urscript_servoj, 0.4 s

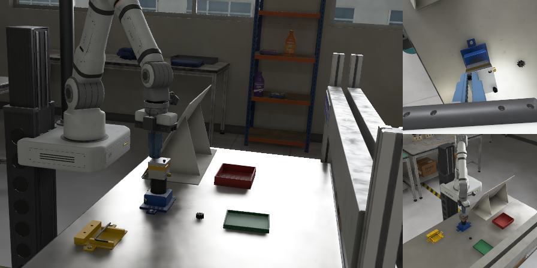R joints 40 19 118 0 43 63, 403 -285 946, 1 0 -100, 97 -23 1, 7. Torso joints 479. Base. Camera 761 -1538 1349, -17 95 -25, 98 19 5
servoj([0.6951, 0.3297, 2.0650, 0.0053, 0.7423, 1.1051])
rq_move(239)
set_torso([0.479])
set_base([0.000, 0.000, 0.0000])

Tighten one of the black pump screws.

servoj([0.6921, 0.3309, 2.0642, -0.0029, 0.7424, 1.9624])
rq_move(255)
